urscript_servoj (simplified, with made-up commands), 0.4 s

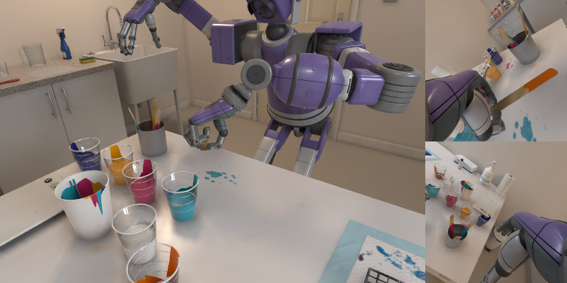R joints 32 122 32 116 109 -71 41, 449 -276 1134, 0 0 -100, 100 0 0, 96, tips 15 -12 123, 21 106 124, 4 106 125, -13 107 122. L joints 120 43 -81 106 73 -55 10, 575 50 928, 20 -1 -98, -58 81 -12, 6, tips 18 -32 107, 19 -60 108, 6 -45 63, -10 -42 56. Torso joints 321. Camera 1045 468 1277, -69 -57 -46, -62 79 -5
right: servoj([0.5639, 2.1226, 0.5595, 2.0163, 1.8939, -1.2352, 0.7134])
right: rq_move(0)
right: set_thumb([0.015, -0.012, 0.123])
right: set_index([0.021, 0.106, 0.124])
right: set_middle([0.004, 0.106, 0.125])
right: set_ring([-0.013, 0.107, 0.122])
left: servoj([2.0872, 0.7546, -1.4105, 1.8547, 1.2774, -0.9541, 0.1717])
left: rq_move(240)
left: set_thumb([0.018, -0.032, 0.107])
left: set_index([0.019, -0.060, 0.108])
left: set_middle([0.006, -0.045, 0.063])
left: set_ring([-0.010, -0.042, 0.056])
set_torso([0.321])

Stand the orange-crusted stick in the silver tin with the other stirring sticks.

left: servoj([2.1049, 0.7738, -1.3688, 2.0090, 1.0966, -0.8775, 0.1528])
left: rq_move(255)
left: set_thumb([0.018, -0.039, 0.102])
left: set_index([0.020, -0.052, 0.103])
